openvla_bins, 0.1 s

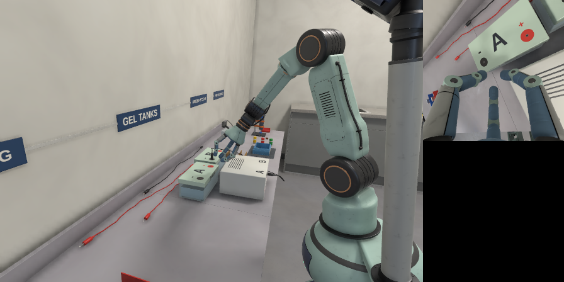R 38 65 1022, -58 79 20, 80 50 32, 28, tips 0 -22 147, 19 11 147, -19 11 146. Base. Camera 542, 3 -96 -29

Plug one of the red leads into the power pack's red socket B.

108 134 120 126 115 124 50 128 128 128 128 128 128 128 128 128 128 128 128
